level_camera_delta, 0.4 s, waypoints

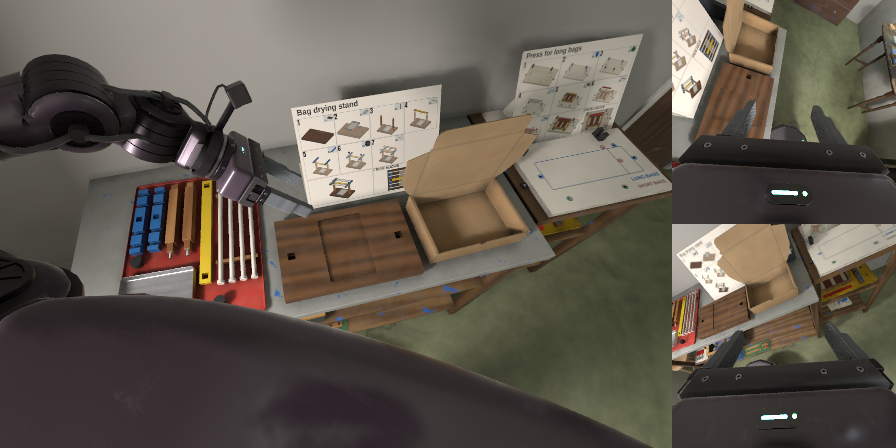R 579 401 34, -21 64 74, 96 26 5, 110. L -61 397 284, 75 66 1, 28 -30 -91, 75. Base. Head 17 60. Camera 806, 0 87 50, 100 0 0

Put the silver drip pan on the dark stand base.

R500500501 L375571501507504508487 B500500500 E500500
